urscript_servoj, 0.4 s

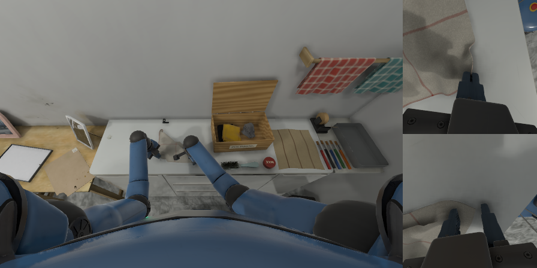R joints -36 17 70 0 -84 90, 457 54 19, 3 2 -100, -81 -59 -4, 37. L joints 12 7 84 10 -92 -133, 478 263 29, 3 -17 -98, -86 50 -11, 2. Torso joints 767. Base. Head 0 58. Camera 100 0 882, 53 0 -85, 0 -100 0
servoj([-0.6226, 0.2918, 1.2201, -0.0036, -1.4747, 1.5643]) # right
rq_move(155) # right
servoj([0.2164, 0.1256, 1.4670, 0.1759, -1.6016, -2.3174]) # left
rq_move(250) # left
set_torso([0.767])
set_base([0.000, 0.000, 0.0000])
set_head([0.0017, 1.0112])

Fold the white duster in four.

servoj([-0.6222, 0.2941, 1.2099, -0.0037, -1.4656, 1.5644]) # right
rq_move(246) # left
